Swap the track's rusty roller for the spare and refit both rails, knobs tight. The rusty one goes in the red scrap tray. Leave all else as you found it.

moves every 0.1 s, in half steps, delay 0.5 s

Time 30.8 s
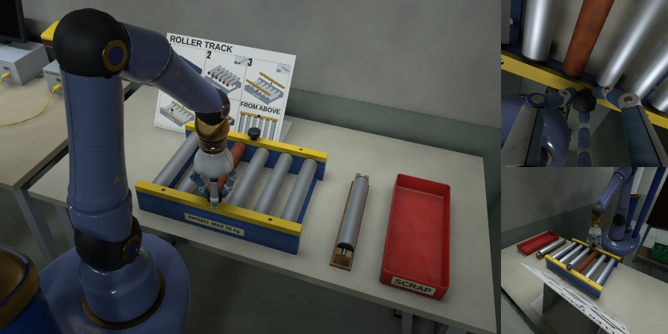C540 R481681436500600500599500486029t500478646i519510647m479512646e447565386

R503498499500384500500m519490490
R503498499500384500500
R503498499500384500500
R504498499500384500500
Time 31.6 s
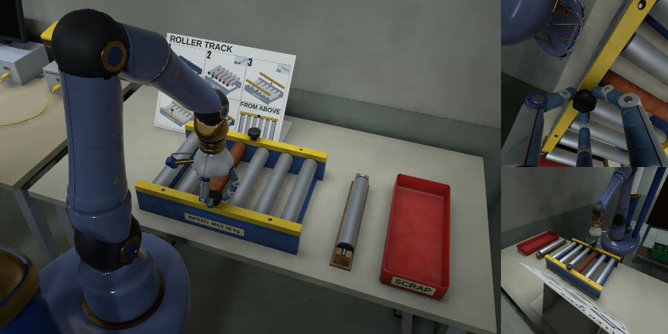C540 R481681436500600500515500599029t500478646i520510647m479512646e447565386

R501498503500384500500
R501498503500384500500
R501498503502384501500
R501498503502386501500
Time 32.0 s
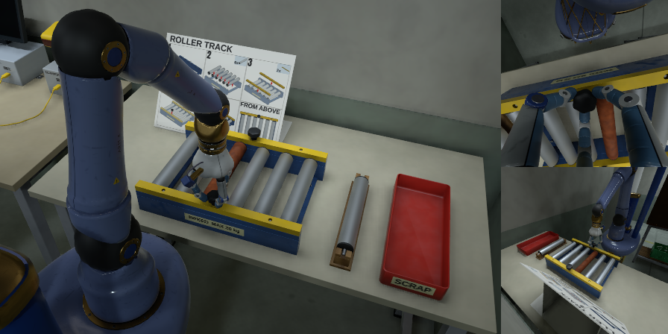C540 R481681435500600501429499570029t500478646i520510647m480512646e447565386

R499498502500390500500t500512495i484491492m514491493
R499498502500412500500t500504499i494497498m505497498
R499498502500438500500t500499500i501500500m499500500
R500498500500468500500t500499500i501500500m499501500
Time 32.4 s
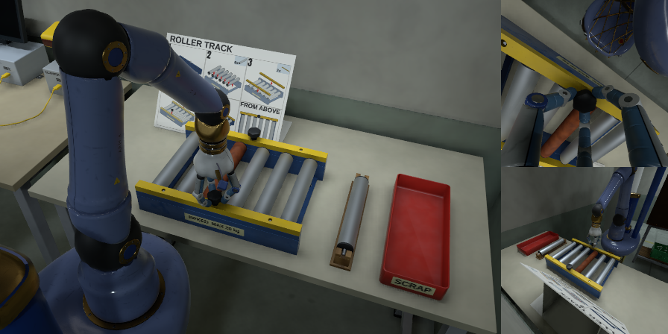C540 R482681436500600500400500505029t500478646i520510647m480512646e447565386

R500500500500498500500t500498500i501500500m499501500
R500500500500546500500t500498500i502501500m499501500
R500500500500588500500t500494500i506503500m495503500
R500500500500610500500i506505499
